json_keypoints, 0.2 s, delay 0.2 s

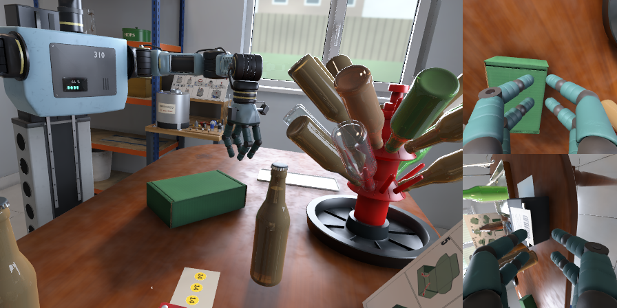R 429 -676 847, 78 24 -58, -56 -14 -82, 31, tips 19 -24 131, 19 24 131, -19 24 131, -19 -24 131. L 570 150 907, 3 0 -100, 97 -22 3, 15, tips 19 16 131, 19 -16 131, -19 -16 131, -19 16 131. Base. Camera 983 -517 1136, -53 80 -29, 82 57 7
{"right": {"points": [335.4, -705.5, 916.0, 443.5, -672.9, 867.9, 414.8, -680.0, 825.9], "thumb": [18.5, -24.0, 131.0], "index": [18.6, 23.5, 130.9], "middle": [-18.6, 23.8, 131.1], "ring": [-18.6, -23.5, 131.2]}, "left": {"points": [566.9, 150.5, 1026.8, 587.2, 146.1, 907.3, 552.7, 154.0, 906.4], "thumb": [18.9, 15.8, 131.4], "index": [18.6, -15.8, 131.0], "middle": [-18.6, -15.6, 131.0], "ring": [-18.6, 15.8, 130.9]}, "base": [0.0, 0.0, 0.000]}

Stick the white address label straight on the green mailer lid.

{"right": {"points": [349.4, -709.5, 907.4, 458.5, -676.9, 861.5, 430.8, -684.9, 818.9], "thumb": [18.5, -23.6, 131.2], "index": [18.6, 23.8, 131.0], "middle": [-18.6, 24.5, 131.1], "ring": [-18.6, -23.7, 131.1]}, "left": {"points": [567.0, 151.3, 1026.7, 587.3, 146.7, 907.2, 552.4, 154.7, 906.3], "thumb": [18.9, 16.0, 131.5], "index": [18.6, -16.1, 131.1], "middle": [-18.6, -15.9, 131.1], "ring": [-18.6, 15.8, 131.5]}, "base": [0.0, 0.1, 0.000]}
